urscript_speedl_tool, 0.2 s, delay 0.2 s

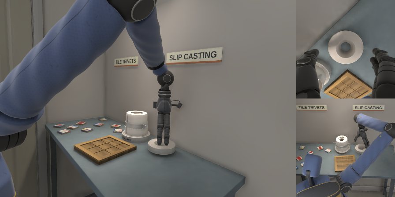R 79 260 778, 0 100 0, -4 0 -100, 152, tips 0 -91 177, 15 89 178, -15 88 178. Base. Camera 344, 1 12 99, 100 -5 0

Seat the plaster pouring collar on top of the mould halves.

speedl(in_tool([0.000, 0.000, 0.000, 0.00, 0.00, 0.00]), a=5)
rq_move(0)
set_thumb([0.000, 0.000, 0.000])
set_index([0.000, 0.000, 0.000])
set_middle([0.000, 0.000, 0.000])
set_base([0.000, 0.000, 0.00])
